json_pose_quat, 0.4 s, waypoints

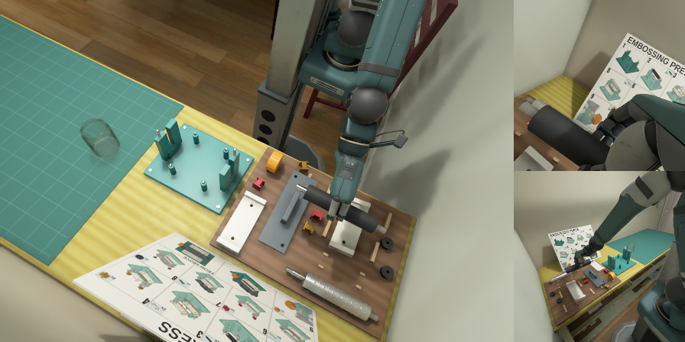R 230 -487 185, 24 -10 -97, 0 -99 10, 32, tips 15 24 124, 20 71 125, 4 71 125. Base. Camera 116 -802 790, -14 44 -89, 88 47 9
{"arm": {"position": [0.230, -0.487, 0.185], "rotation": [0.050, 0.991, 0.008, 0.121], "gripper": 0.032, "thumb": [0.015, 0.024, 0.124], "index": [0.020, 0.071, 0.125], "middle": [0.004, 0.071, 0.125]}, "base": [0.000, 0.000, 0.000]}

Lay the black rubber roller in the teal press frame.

{"arm": {"position": [0.227, -0.486, 0.187], "rotation": [0.050, 0.991, 0.009, 0.123], "gripper": 0.017, "thumb": [0.017, 0.046, 0.118], "index": [0.020, 0.056, 0.121], "middle": [0.004, 0.062, 0.123]}, "base": [-0.068, 0.000, 0.001]}
